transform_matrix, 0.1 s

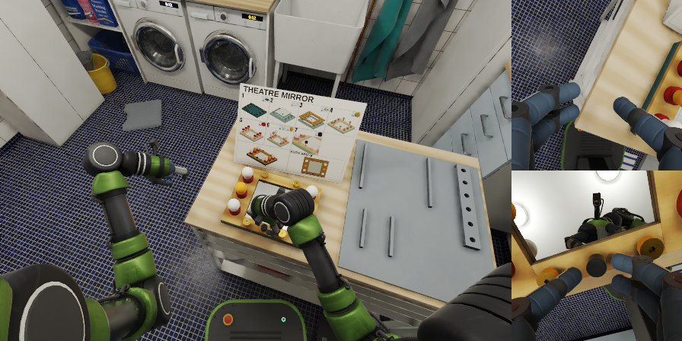R 386 -27 64, 0 0 -100, -54 -84 0, 28, tips 0 -23 146, 12 22 146, -12 22 146. L 509 250 146, 28 -19 -94, 5 -98 21, 32, tips 0 25 146, 12 -24 147, -12 -24 146. Base. Head 0 57. Camera 103 1 827, 54 0 -84, 0 -100 0
right matrix: 0.843 -0.538 0.001 0.386 -0.538 -0.843 0.001 -0.027 0.000 -0.001 -1.000 0.064; gripper: 0.028; thumb: 0.000 -0.023 0.146; index: 0.012 0.022 0.146; middle: -0.012 0.022 0.146
left matrix: 0.957 0.052 0.284 0.509 0.109 -0.976 -0.189 0.250 0.268 0.212 -0.940 0.146; gripper: 0.032; thumb: 0.000 0.025 0.146; index: 0.012 -0.024 0.147; middle: -0.012 -0.024 0.146
base: 0.000 0.000 0.000
head: 0.001 1.000

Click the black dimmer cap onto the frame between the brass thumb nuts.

right matrix: 0.843 -0.539 0.000 0.375 -0.539 -0.843 0.000 -0.043 0.000 0.000 -1.000 0.063
